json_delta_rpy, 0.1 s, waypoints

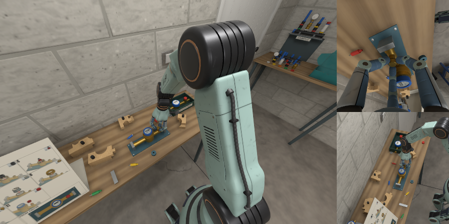R 419 -37 74, 1 21 -98, -59 79 16, 18, tips 0 -16 147, 14 8 147, -16 8 147. Base. Camera 38 164 655, 56 -40 -73, -58 -81 0

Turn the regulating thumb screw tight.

{"arm": {"position": {"x": -0.2, "y": -0.1, "z": 0.4}, "rotation": {"roll": 0.0, "pitch": 0.0, "yaw": 0.5}, "grip": 0.08, "thumb": {"thumb_x": 0.0, "thumb_y": 2.5, "thumb_z": 0.0}, "index": {"index_x": -1.7, "index_y": -1.3, "index_z": -0.2}, "middle": {"middle_x": 4.4, "middle_y": -2.1, "middle_z": -0.4}}, "base": {"forward": -0.2, "left": -0.3, "turn_left": 0.0}}
